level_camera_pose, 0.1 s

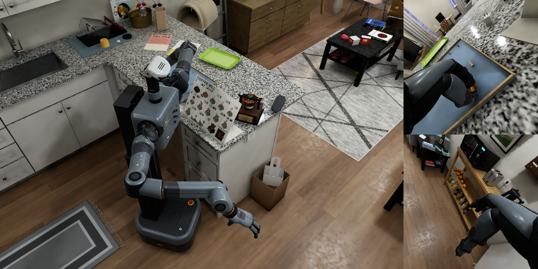R 151 1265 673, 0 100 0, 97 0 -24, 96, tips 16 -13 122, 29 106 123, 6 107 124, -18 107 121. L -227 1470 1876, 0 100 0, -84 0 -54, 23, tips 17 -27 123, 25 -67 124, 6 -65 124, -13 -40 67. Base. Camera 1494, -2 71 70, 100 2 0
R538816418500600500597500476096t500500500i500500500m500500500r500500500 L443867719500600500416500446023t500500500i500500500m500500500r500500500 B500500500

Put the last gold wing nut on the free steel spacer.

Rt500501500i500501500 L443867719500600500416500446016t500497500i500504500m500505500
